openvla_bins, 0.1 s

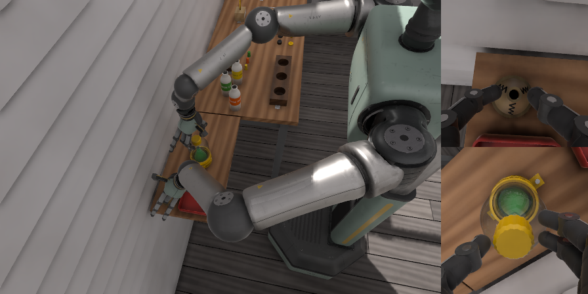R -100 -33 1082, 9 54 84, -70 63 -33, 48, tips 0 -33 145, 23 32 147, 0 32 146, -23 102 129. L -213 175 1066, -50 36 78, 20 -83 52, 25, tips 0 22 145, 23 -100 131, 0 -21 146, -23 -100 131. Base. Camera 1044, -8 -54 -84

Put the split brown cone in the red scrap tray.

128 129 127 123 107 94 96 128 128 128 128 128 128 128 128 128 128 128 128 128 128 128 128 128 128 51 128 128 128 128 128 128 128 128 128 128 128 128 128 128 128
